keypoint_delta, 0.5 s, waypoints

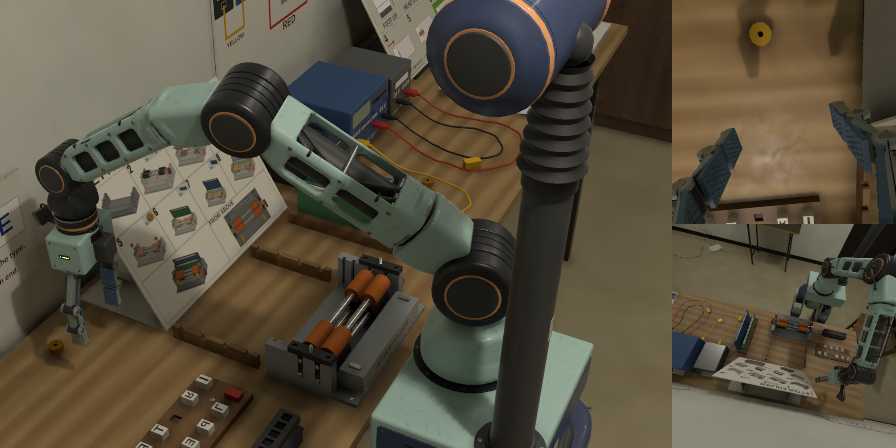R -387 1048 1206, 1 100 0, 32 0 95, 90. Base. Camera 1150, 0 58 81, 100 0 0

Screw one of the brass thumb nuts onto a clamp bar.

R416529525517500495474501505 B500500500
